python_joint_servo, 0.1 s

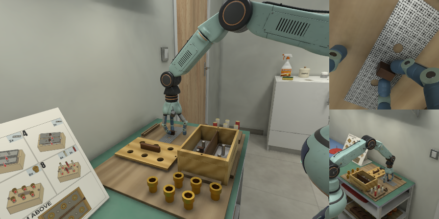R joints -10 57 73 -1 45 -6, 600 111 35, 0 1 -100, 96 28 0, 50, tips 0 -62 147, 16 9 148, -16 10 148. Torso joints 314. Base. Camera 42 701 399, 68 -66 -30, -71 -71 -5
arm.servo_j([-0.177, 1.002, 1.275, -0.012, 0.780, -0.099])
arm.gripper.move(0.050)
arm.move_thumb(0.000, -0.062, 0.147)
arm.move_index(0.016, 0.009, 0.148)
arm.move_middle(-0.016, 0.010, 0.148)
torso.move(0.314)
base.move(0.000, 0.000, 0.000)

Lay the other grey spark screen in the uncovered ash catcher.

arm.gripper.move(0.042)
arm.move_index(0.010, 0.006, 0.147)
arm.move_middle(-0.010, 0.006, 0.147)
